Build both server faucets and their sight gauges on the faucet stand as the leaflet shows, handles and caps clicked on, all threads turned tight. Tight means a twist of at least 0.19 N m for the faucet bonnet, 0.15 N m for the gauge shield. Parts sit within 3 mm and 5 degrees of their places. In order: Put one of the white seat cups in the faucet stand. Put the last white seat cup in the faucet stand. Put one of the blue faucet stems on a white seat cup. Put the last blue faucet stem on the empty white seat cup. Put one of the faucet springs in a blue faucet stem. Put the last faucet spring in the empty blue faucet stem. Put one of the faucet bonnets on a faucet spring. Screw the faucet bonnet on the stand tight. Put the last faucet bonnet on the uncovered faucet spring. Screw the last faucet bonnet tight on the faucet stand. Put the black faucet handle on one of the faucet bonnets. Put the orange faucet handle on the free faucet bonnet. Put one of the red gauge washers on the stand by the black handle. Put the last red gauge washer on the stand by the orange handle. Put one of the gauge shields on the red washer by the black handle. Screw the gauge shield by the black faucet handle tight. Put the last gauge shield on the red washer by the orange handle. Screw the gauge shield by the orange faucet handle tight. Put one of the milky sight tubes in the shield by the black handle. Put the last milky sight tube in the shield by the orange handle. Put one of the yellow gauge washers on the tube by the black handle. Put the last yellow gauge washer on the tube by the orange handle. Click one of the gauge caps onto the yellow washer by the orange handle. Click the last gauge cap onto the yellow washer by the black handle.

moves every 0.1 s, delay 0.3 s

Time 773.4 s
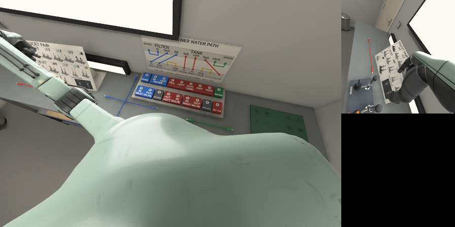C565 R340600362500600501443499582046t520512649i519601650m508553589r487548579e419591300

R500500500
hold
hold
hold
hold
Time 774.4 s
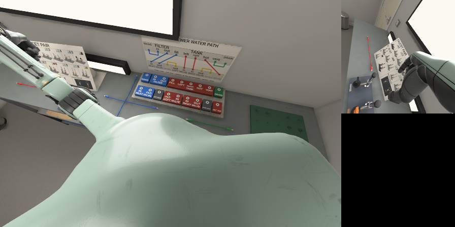C565 R342600362501600500444500583046t520512649i519601650m508553589r487548579e420593300

hold
hold
hold
hold
hold
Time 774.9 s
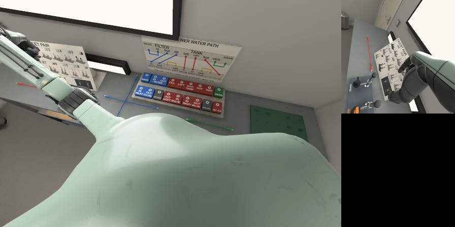C565 R342600362501600500444500583046t520512649i519601650m508553589r487548579e420593300

done
